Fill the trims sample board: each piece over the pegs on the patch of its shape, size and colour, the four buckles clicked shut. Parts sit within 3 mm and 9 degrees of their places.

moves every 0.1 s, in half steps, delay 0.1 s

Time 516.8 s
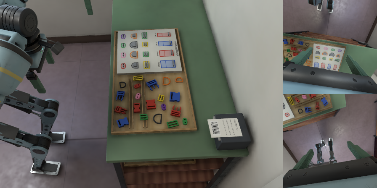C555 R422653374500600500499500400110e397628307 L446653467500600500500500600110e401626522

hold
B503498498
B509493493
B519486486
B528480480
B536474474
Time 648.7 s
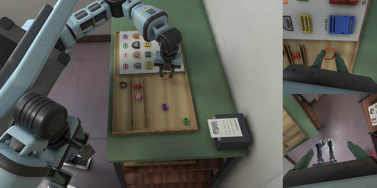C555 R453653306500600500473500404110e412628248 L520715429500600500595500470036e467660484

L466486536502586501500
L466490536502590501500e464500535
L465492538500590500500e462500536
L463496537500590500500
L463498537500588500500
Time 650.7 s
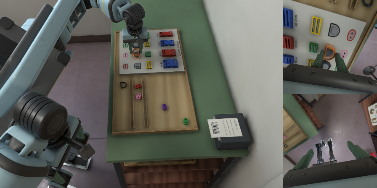C555 R453653306500600500473500404110e411628248 L487717463500600501400500493036e428670510

L500500500500500500500
hold
L499506502500498500500
L500512500500496500500
L500514500
L500514500
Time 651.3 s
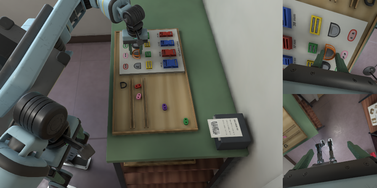C555 R453653306500600500473500404110e412628248 L487719463500600501400500492036e427671510

L500512500
L500512500
L500508500
L500504500500500500512
hold
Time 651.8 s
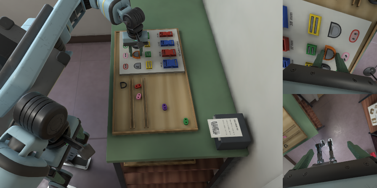C555 R453653306500600500473500404110e412628248 L487721463500600501400500492044e427671510

hold
hold
L500498500
L500490500
L499478497
L494464485500506500500
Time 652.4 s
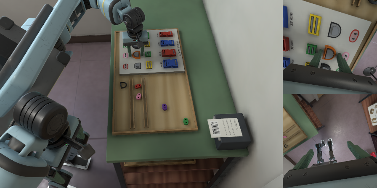C555 R453653306500600500473500404110e412628248 L487720463500600501400500492048e427671510

L490458469500514500500
L483468449500534500500
L477482434500552500500
L476492429499564502500
L477498427501570503500
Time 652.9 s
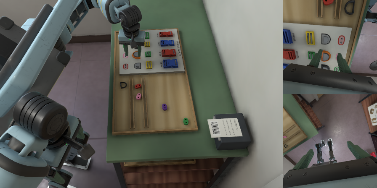C555 R453653306500600500473500404110e412628248 L483712451500600501402500521048e435669508

L477502427500572500500
L475504426500572500500
L474508428500572500500e554488473
Re497496501 L476512429499572502500e554486469
L479514431499570502500e555488464
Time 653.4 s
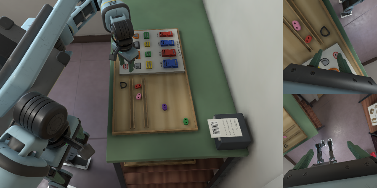C555 R453653306500600500473500404110e411627248 L476714430500600501442499582048e449666501

L480516438500566500500
L484516454498552499500
L491514472499536502500
L496508486499518502500
hold
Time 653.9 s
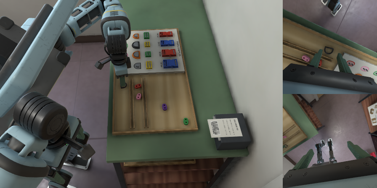C555 R453653306500600500473500404110e411627248 L473717419499600501481499598048e458666494

hold
hold
L500510500500498500500
L500520500498496499500
L499526502
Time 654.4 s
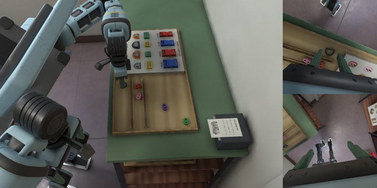C555 R453653306500600500473500404110e411627248 L473719419499600500479500598048e458667494

L499528502
L500524500
L502518501
L500510500
L500504500500500500460
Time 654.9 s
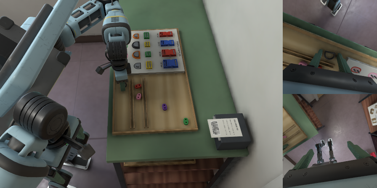C555 R453653306500600500473500404110e411627248 L473725419500600500479500598048e457669494

L500500500501500498460
L500500500500500500460
L501500498500500500464
L500498500
L500490500
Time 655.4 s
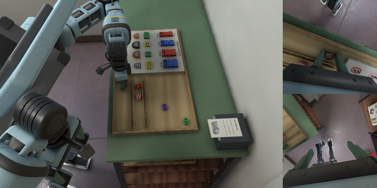C555 R453653306500600500473500404110e411627248 L473725419500600500479500598036e458669494

L500482500
L502474501500494500500
L501470503500486500500
L506472510500466500500
L511476518500444500500e488488509
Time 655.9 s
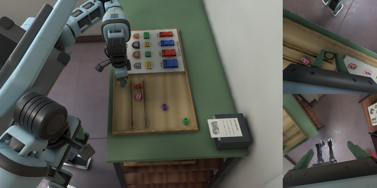C555 R453653306500600500473500404110e411627248 L474718420500600500462500592036e457667495

L516482520500426500500e484488512
L517486523500416500500
L516490525500412500500
L518494526500412500500
L518496526500412500500
